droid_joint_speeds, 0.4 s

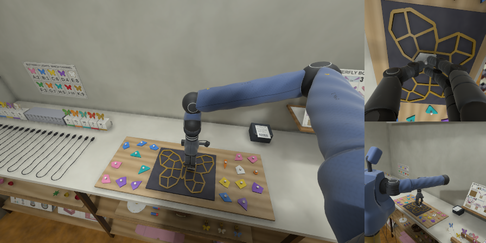R joints 90 45 -107 115 -75 -7 5, 654 -235 73, 0 -1 -100, -90 43 0, 0, tips 0 -13 177, 15 13 178, -15 8 178. Torso joints 779. Head -17 38. Camera 140 -30 786, 75 -23 -62, -29 -96 0

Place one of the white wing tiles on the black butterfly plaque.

[0.01, -0.03, -0.07, -0.03, 0.06, 0.01, -0.04, 1.00, 0.000, 0.000, 0.000, 0.000, 0.000, 0.000, 0.000, 0.000, 0.000, 0.000, 0.00, 0.00]
